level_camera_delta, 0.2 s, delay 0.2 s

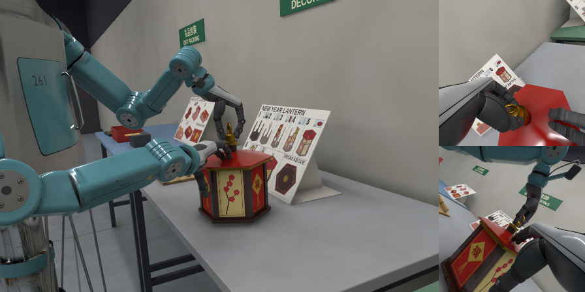R -25 237 855, 31 78 55, 45 -63 64, 96, tips 15 -12 123, 21 102 125, 4 106 125. L 19 154 951, 1 100 -1, -91 0 -41, 22, tips 15 -27 125, 21 -64 126, 4 -64 126. Base. Camera 385, -1 19 98, 100 7 0

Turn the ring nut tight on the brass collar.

R499507500498499501490t500500500i500489502m500500500 L499501500501547500482t501486496i499508497m500503498
